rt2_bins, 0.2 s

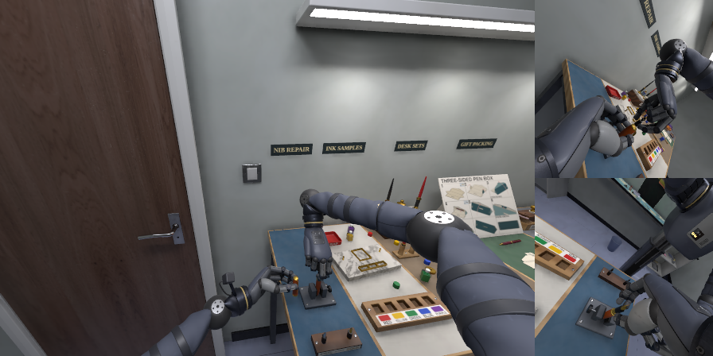R 531 -252 116, 0 -1 -100, -99 12 0, 14, tips 16 31 125, 24 60 125, 6 59 125, -10 43 57, -22 42 51. L 519 -162 106, -29 -96 -5, -96 29 0, 12, tips 16 -32 125, 21 -59 125, 4 -59 125, -13 -58 121, -27 -55 109. Base. Camera 142 -16 592, 92 -17 -36, -18 -98 0

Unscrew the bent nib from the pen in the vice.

0 128 128 127 128 128 48 201 128 129 128 128 128 128 128 128 128 129 126 129 128 127 131 128 128 128 128 128 128 255 128 128 128 128 128 128 128 128 128 128 128 128 128 128 128 128 128 128
